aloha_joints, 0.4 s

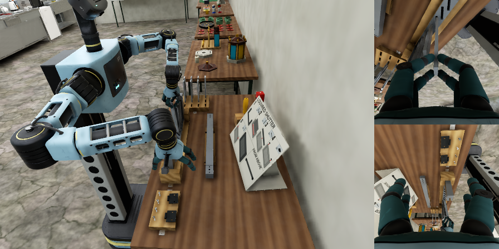R joints 122 90 -122 110 -73 84 20, 398 -364 340, 0 31 -95, -100 1 0, 112, tips 19 -66 131, 19 66 131, -19 66 131, -19 -66 131. L joints 88 46 -107 129 85 -92 121, 302 177 247, -17 24 -96, -79 -61 -2, 2, tips 18 8 130, 19 -10 130, -19 -11 130, -19 8 130. Torso joints 801. Base. Camera 528 -900 892, -11 80 -59, 99 8 -8
[1.533, 0.804, -1.859, 2.245, 1.489, -1.607, 2.116, 0.02, 0.018, 0.008, 0.130, 0.019, -0.010, 0.130, -0.019, -0.011, 0.130, -0.019, 0.008, 0.130, 2.133, 1.567, -2.129, 1.918, -1.270, 1.462, 0.348, 1.00, 0.019, -0.066, 0.131, 0.019, 0.066, 0.131, -0.019, 0.066, 0.131, -0.019, -0.066, 0.131, 0.801, 0.000, 0.000, 0.000]

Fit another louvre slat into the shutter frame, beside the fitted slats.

[1.514, 0.799, -1.874, 2.223, 1.462, -1.590, 2.104, 0.00, 0.018, -0.002, 0.125, 0.019, 0.007, 0.121, -0.019, 0.008, 0.121, -0.019, -0.010, 0.121, 2.133, 1.567, -2.129, 1.918, -1.270, 1.461, 0.348, 1.00, 0.019, -0.066, 0.131, 0.019, 0.066, 0.131, -0.019, 0.066, 0.131, -0.019, -0.066, 0.131, 0.801, 0.000, 0.000, 0.000]
